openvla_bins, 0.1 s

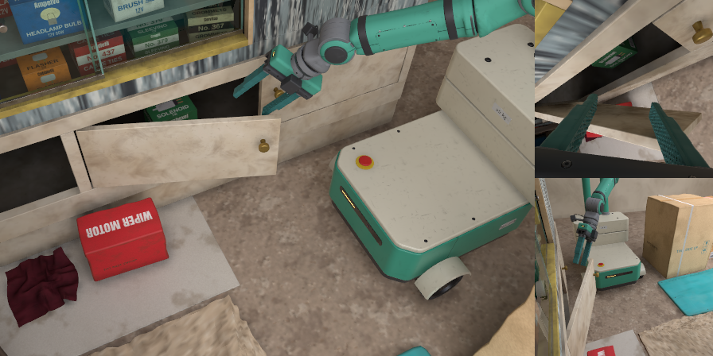R -33 -179 1357, -64 34 69, 76 45 48, 74. Camera 1378, 4 -61 -79

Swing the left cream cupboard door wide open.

130 137 122 128 125 125 148
